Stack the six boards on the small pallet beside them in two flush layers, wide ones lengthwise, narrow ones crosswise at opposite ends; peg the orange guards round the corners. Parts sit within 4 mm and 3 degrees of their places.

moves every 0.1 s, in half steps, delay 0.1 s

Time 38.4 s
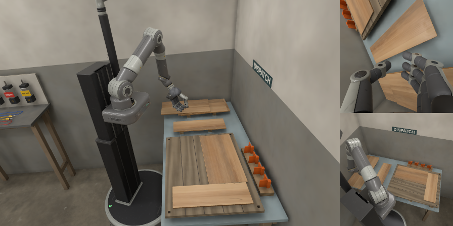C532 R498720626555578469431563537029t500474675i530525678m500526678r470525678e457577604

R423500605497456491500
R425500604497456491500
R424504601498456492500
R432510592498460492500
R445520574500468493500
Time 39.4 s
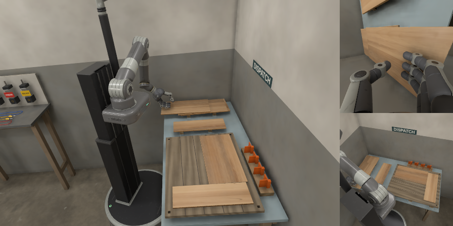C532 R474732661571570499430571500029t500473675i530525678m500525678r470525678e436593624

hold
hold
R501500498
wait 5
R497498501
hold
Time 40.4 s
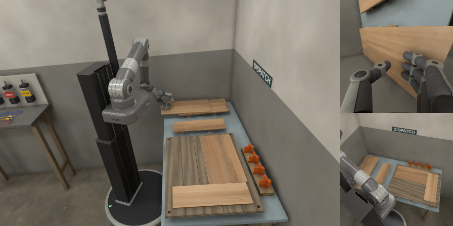C532 R474733661571571499429571500029t500473675i530525678m500525678r470525678e436593624

hold
hold
R491504499
R477508501
R458516505
R442524507501502498500
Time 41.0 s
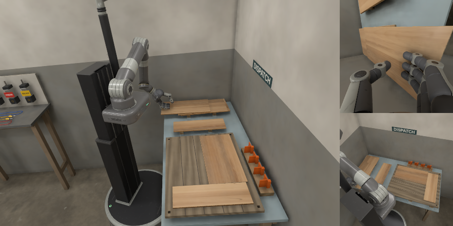C532 R469734662571571499429571500029t500473675i530525678m500525678r470525678e433595625

R433530505
R428532506500502500500
R433532505e473538518
R448528506500502500500e481532514
R487518501e493520507
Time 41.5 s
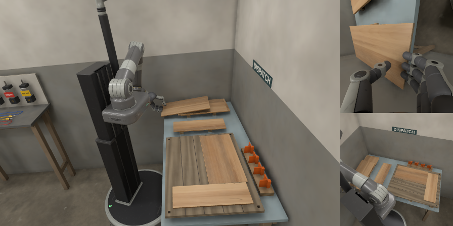C532 R452742663571570498430571502028t500473675i530524678m500524678r470524678e425604630

R519506501
R530500499
R523498499
R511500498
hold
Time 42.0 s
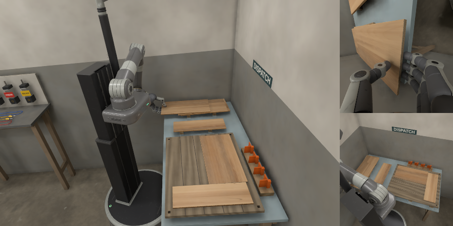C532 R456743664571570498430571502028t500473675i530525678m500525678r470525678e427604630

hold
R500498500t500503500i500496500m500496500r500496500
Rt500504500r500495500
Ri500495500m500495500r500495500
Rt500504500i500495500m500495500r500495500
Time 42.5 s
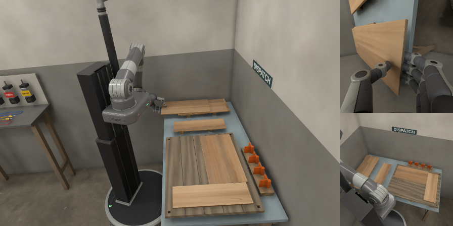C532 R456743664571570498430571502022t500476675i530522678m500522678r470521678e427604630

R500500500t500504501i500495500m500495500r500499500
Ri500501500m500501500
Rt500504501i500501500m500501500r500501500
Rt500504498i500496499m500496499r500496499
Rt500514494i500489497m500489497r500490497
Rt500523488i500483494m500483494r500484494
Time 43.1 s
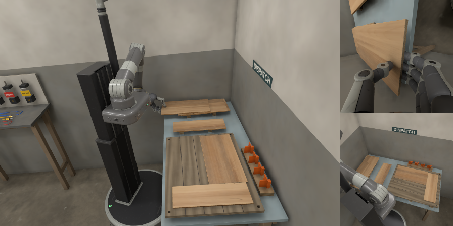C532 R456743664571570498430571502014t500482675i530519678m500519678r470519678e427604630

Rt500525487i500483493m500483493r500484493
Ri500483493m500483493r500484493
Rt500520490r500483493
Rt500519491i500482493m500482493
hold
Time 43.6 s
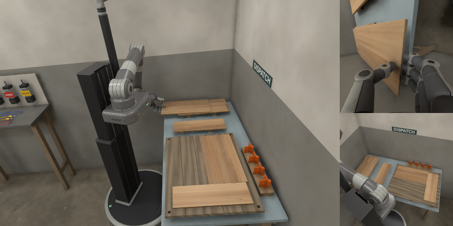C532 R456743664572569498431572502007t500486672i530517678m500517678r470517678e426605630

R500498500
R498490499501500506500
R498476499
R498456499
R502438501
R507418500
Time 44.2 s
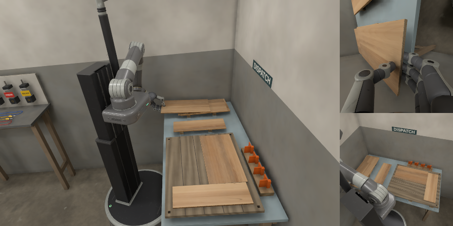C532 R456736664571570498430571502006t500487672i530516678m500516678r470516678e427597627

R516402498
R527390499t500518493i500485493
R536386498
R543380498
R550378498
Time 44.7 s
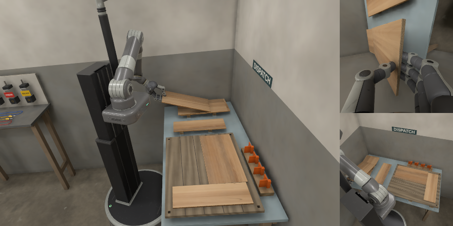C532 R463708663571571499429571502004t500487673i530514677m500514677r470514677e430573613

R557378498
R562380498t500519490m500487494r500488495
R564382498499502504500
R567388497499500512500t500521490i500487495m500487495r500488496
R572396498500500517500
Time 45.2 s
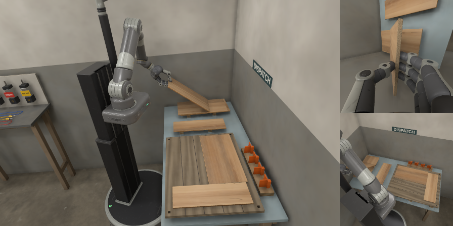C532 R479675663568573498427568502003t500486674i530513676m500512676r470512676e434554591

R572404498501502523500
R566414499500500524500
R559426499500500524500
R550440498500500524500t500523488r500490496
R540450498501500523500
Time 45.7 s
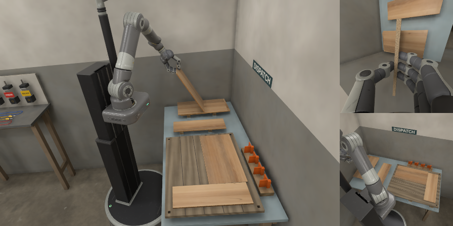C532 R497653662550587499413550503003t500485675i530512676m500512676r470511676e441548577

R533458498501500520500
R527460499499500519500
R521448497499500512500
R515436489501502506500
R505442450500510500500
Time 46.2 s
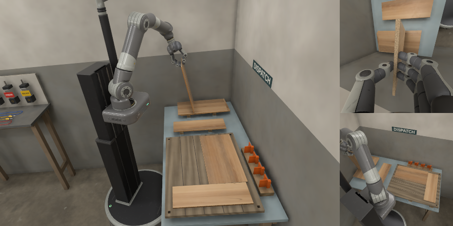C532 R505640662534594499406534504004t500485675i530512676m500512676r470512676e445548573

R499462410499520497500
R496482381499528494500
R494494370498532496500
R492500366498534496500
R492500366498534496500
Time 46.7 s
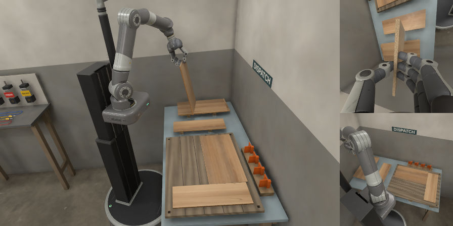C532 R504634634534594492410535525004t500485675i530512676m500512677r470512677e431539556

R492498366497534498500t500524487i500489496m500488495
R494498367497532498500
R494500367497532498500
R493500365495534497500
R493498365495534497500
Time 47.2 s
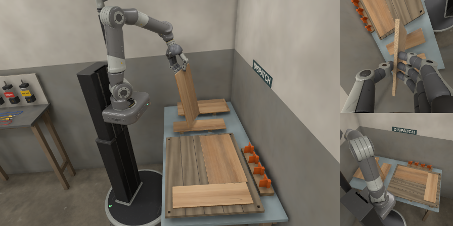C532 R502635597532593481422537551004t500485675i530512676m500512677r470512676e413535544

R494498367495532497500
R494500367495534497500
R495500368495534497500
R496498367494532498500
R495498366494532498500
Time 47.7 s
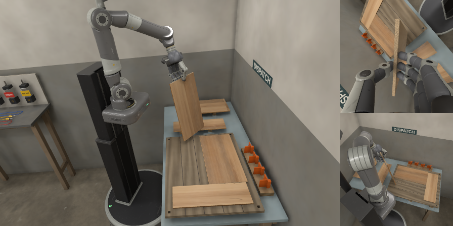C532 R500636560526592470442540571004t500485675i530512676m500512677r470512677e400535538

R495498366495534497500
R495498366494534498500
R496498367494534498500
R498500365494532498500
R496500364494532498500
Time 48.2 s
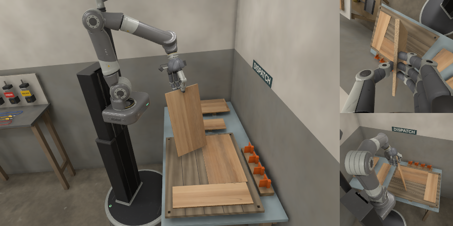C532 R499636523516591461467542585004t500485675i530512676m500512677r470512677e397536538

R496498367494532498500
R498498375493530500500
R498498385493528500500
R499498402494524498500
R499496424494518498500
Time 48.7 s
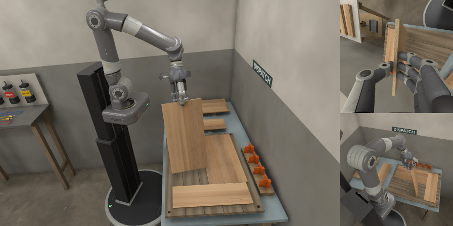C532 R497637489504590456492544589004t500485675i530512676m500512677r470512676e406535537

R499496451494512498500
R500496471496506499500
R502496487
R501496496497502501500
R500496500496502499500
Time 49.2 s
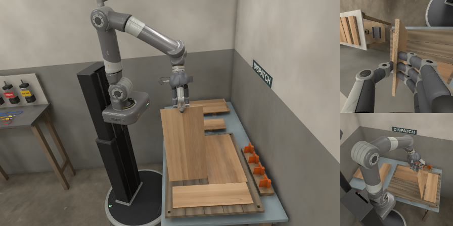C532 R497637479501589455499545589004t500485675i530512676m500512677r470512676e410535537

Rt500525486i500489496m500489495r500491496
hold
hold
hold
R500506500
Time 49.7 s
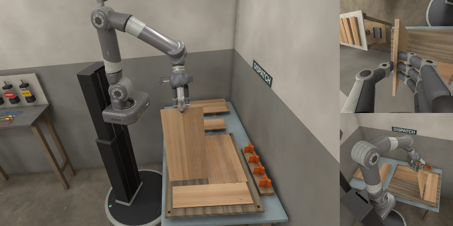C532 R497637479501589454500546589004t500485675i530512677m500512677r470513676e410535537

R501518498
R501530503497500501500
R499538512
R499532533496498499500
R499522555494498498500
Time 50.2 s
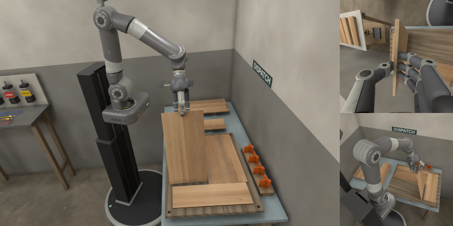C532 R497644480501588453500547588004t500485675i530512677m500512677r470513676e413535537

R497520565494500501500
R499524569494500501500
R500530578496500499500
R498536588496500499500
R498548598494500501500t500523488m500487495r500488496
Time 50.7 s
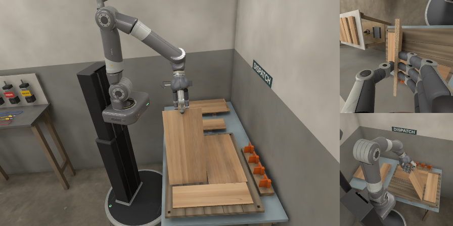C532 R497652500501586449499551586003t500486674i530512677m500513677r470514677e416535539

R499554604493500500500
R501560602494500498500
R498566598496500499500
R497574593494500501500
R501580588494500501500t500521489i500486494m500485494r500486494
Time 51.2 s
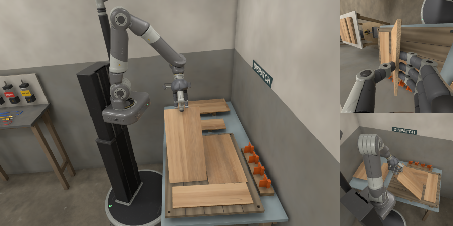C532 R497668527501582443500557582003t500488673i530513678m500514677r470514678e437539545

R500586582496500499500
R498592574496500499500e589548561
R498596567496500499500e588558567
R500600560496500499500t500519491i500485493m500484493e586566566
R500606553497498501500e580576567
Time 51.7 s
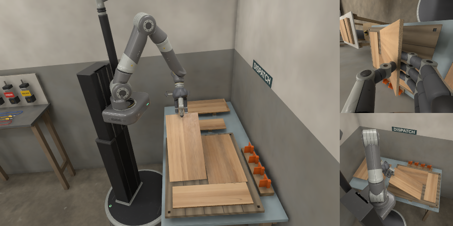C532 R497694548500578437500563578002t500489672i530514678m500515678r470515678e464555563

R499608548497498501500
R497606539497500498500t500517492i500483492m500482492r500484493
R497602532498500499500
R499590523500498500500
R502578516500500500500t500515494i500481491m500481491r500482492
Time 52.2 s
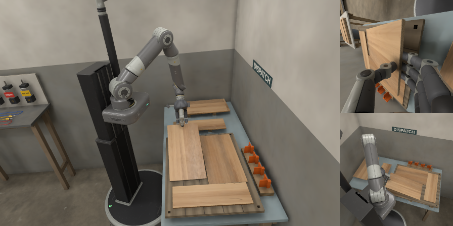C532 R496723559501574432500568574003t500490671i530516679m500516679r470517679e480581582

R500564510500500500500
R500550507
R499534504
R499524502t500514495i500479490m500479490r500480491
R502512501510500500500
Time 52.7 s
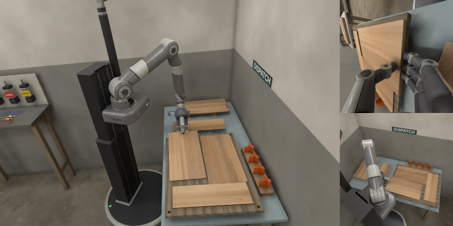C532 R496738561501571429500571571004t500491671i530518680m500518680r470518680e484594588

R502504501513500499500
R500500500514500500500t500513496m500478489r500479490
hold
hold
R501500498t500509498i500483493m500483493r500484493
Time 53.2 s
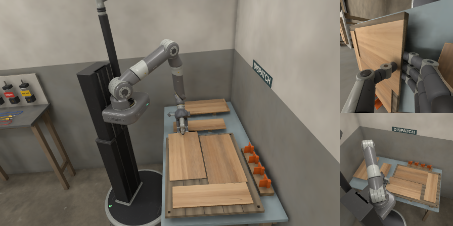C532 R496739561500572430500570572005t500490671i530518680m500518680r470518680e484593588

R501500496512500501500t500503499i500494498m500494498r500494498
R502502494517500500500t500499500i500501500m500501500r500501500
R502502494520500499500t500498500i500502499m500502499r500502499
R499498494519500501500t500496501i500502499m500502499r500502499
R499498494516500501500t500495501i500502499m500502499r500502499
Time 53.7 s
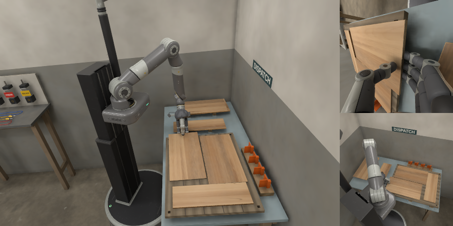C532 R496739560501578437499563578012t500489671i530523680m500523680r470523680e485589583

R499500494514500500500t500482503i500510498m500510498r500510498
R501498496513500499500t500467504i500519497m500518497r500518497
R501498496512500501500t500465503i500523496m500523496r500523496
R499500494512500501500t500479502i500520496m500519496r500519496
R500500493512500501500t500492501i500506500m500506500r500506500
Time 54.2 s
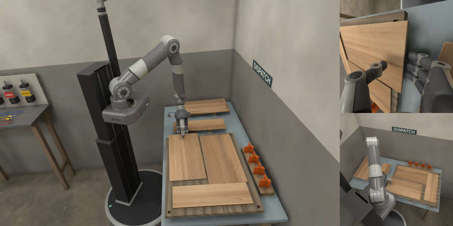C532 R496740559501585447499553585066t500456675i530545677m500545677r470545677e486585576

R500500493510500500500i500498501m500498501r500498501
R499502494510500500500i500494502m500495502r500495502
R501500496510500500500m500496501r500496501
R501498496512500501500
R498496499510500500500
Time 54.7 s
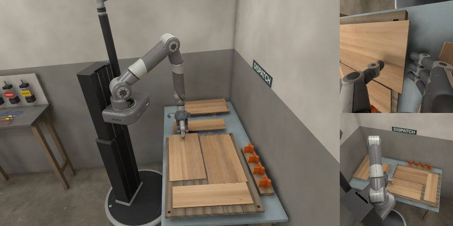C532 R496740558501590456499544590065t500455676i530543678m500543678r470543678e486581571

R500488507507500500500
R500478514
R499476504
R499480487
R500488468
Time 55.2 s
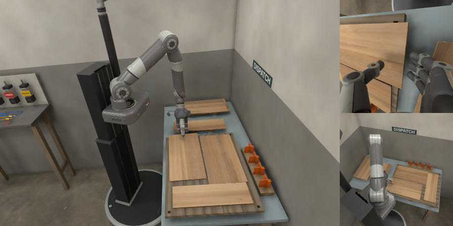C532 R496735559501591458499542591064t500455676i530543678m500543678r470543678e484576567

R500496457
R500500457
R500502457r500499500
R500502468
R499502477
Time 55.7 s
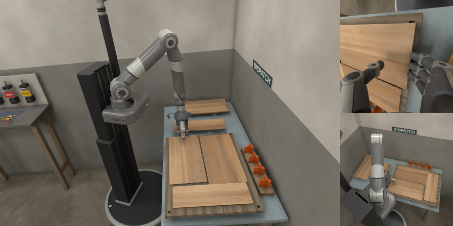C532 R496734548501591459499541591065t500455676i530543678m500543678r470543678e484574563

R499502487m500499500
Rr500498500
hold
Ri500499500
hold
hold
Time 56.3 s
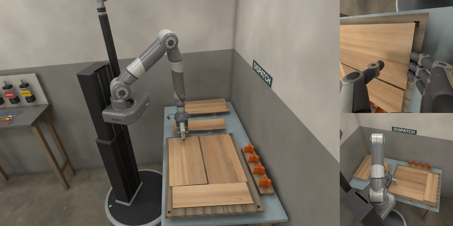C532 R496735547501591459499541591064t500455676i530542678m500542678r470542678e484574563

hold
R500500510t500508500i500492500m500492500r500492500
R499494519t500512500i500488500m500488500r500488500
R500476524498500499500t500512500i500488500m500488500r500488500
R499454526t500512500i500488500m500488500r500489500
R496434531497494501500t500504500i500498500m500498500r500498500
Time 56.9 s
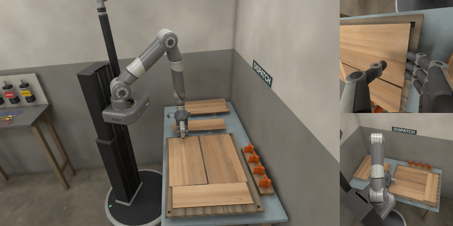C532 R496729552501591458499542591040t500467676i530530678m500530678r470530678e481570563

R492426540496484502500t500513496i500493498m500494498r500494498
R485454575493470500500t500501500i500499500m500499500r500499500
R480488607489458498500t500510497i500493499m500494499r500494499
R479504626488452497500t500499502i500499501m500499501r500499501
R478504628488450497500t500505499i500497499m500498499r500498499
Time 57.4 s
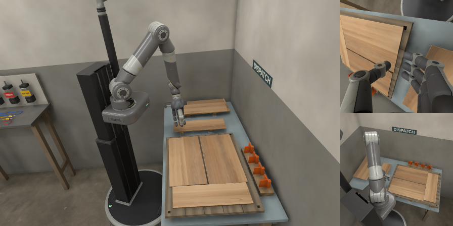C532 R493719571513588454477548585027t500475674i530524677m500525677r470525677e470566576

R476504624489448495500t500513496i500493498m500493498r500493498
R474506623492448494500t500498501i500501501m500500501r500501501
R476506624492448494500i500503501
R476504624491448492500m500504502
R476504624492450490500
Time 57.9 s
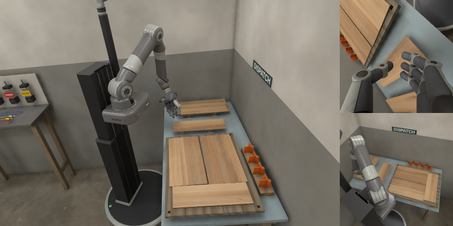C532 R487721606539582459443557559024t500476675i530523678m500523678r470524678e458573599

R477504622495450489500m500501500
R478504621495448489500e451528554
R478504621495448489500
R479504619498448489500
R480506615500450490500
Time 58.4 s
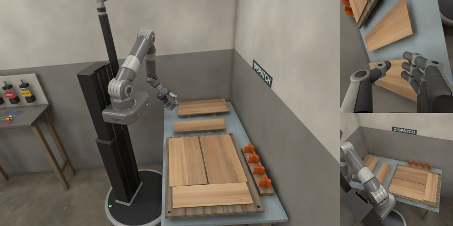C532 R482722640562575479428566523028t500473676i530525678m500525678r470525678e444581614

R483514600500456490500
R486526578501466491500
R494544544501480496500
R499556516501492498500
R502548501
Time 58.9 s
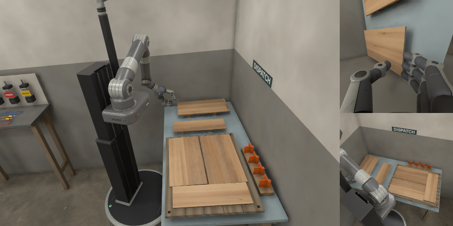C532 R478729662571571498429571501028t500473676i530525678m500525678r470525678e437592623

R502528497
R501512498
hold
R501500498
hold
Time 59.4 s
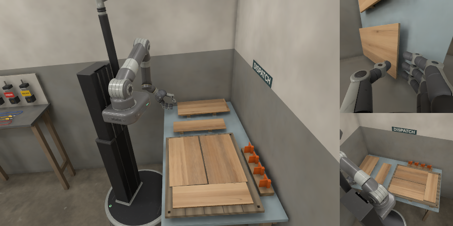C532 R478735662571570499430571501028t500473676i530525678m500525678r470525678e437595624

hold
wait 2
R504506498
R509516497
R517532497500498500500
R525544495
